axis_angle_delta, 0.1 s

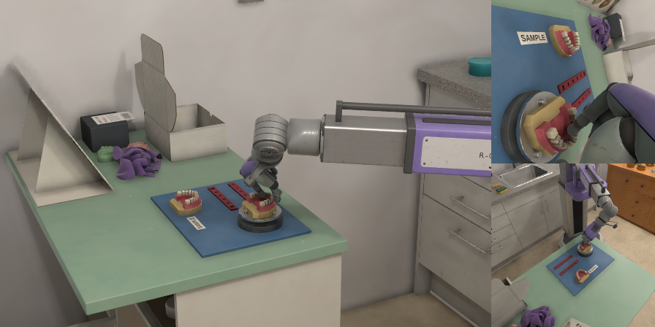R 632 -293 84, -43 -24 -87, 54 -84 -4, 14, tips 14 25 122, 16 71 123, 6 36 87, -8 31 78, -18 32 70. Base. Camera 889 1336 812, -12 -92 -37, -99 14 -2

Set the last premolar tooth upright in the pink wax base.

position: 0.1 0.0 2.1; rotation: -0.85 0.42 0.32 0.1; gripper: 1.6; thumb: 0.0 -0.2 0.0; index: -0.1 0.1 0.0; middle: 0.0 0.0 0.0; ring: 0.0 0.0 -0.1; little: 0.0 0.1 0.0
base: 0.0 0.0 0.0
